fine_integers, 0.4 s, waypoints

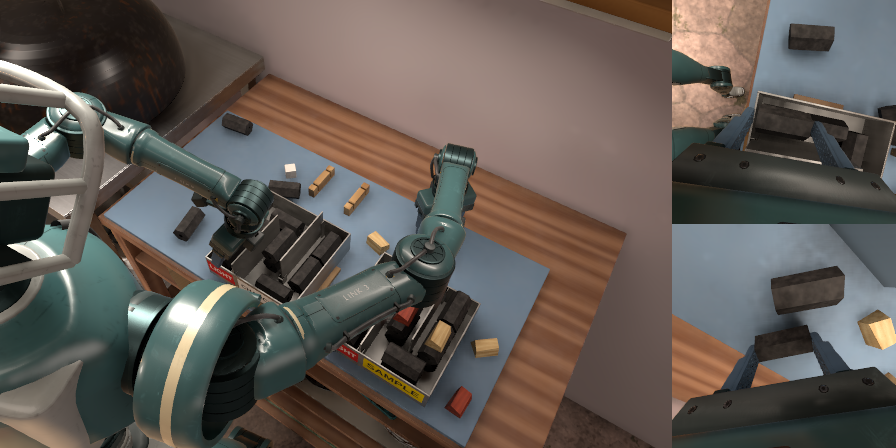R 582 -433 45, 0 0 -100, -56 83 0, 70. L 376 -46 87, 10 36 -93, 96 -27 0, 80. Base. Camera -118 -409 944, 57 17 -80, 30 -95 1
58183,-43301,4468,-9209,30025,29,6991,37643,-4593,8686,-22962,-17319,-4453,7982,0,0,0

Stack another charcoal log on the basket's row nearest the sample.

57176,-41357,8085,-10137,29727,19,6494,37970,-3888,11780,-23015,-17508,-4235,7982,-12,18,1
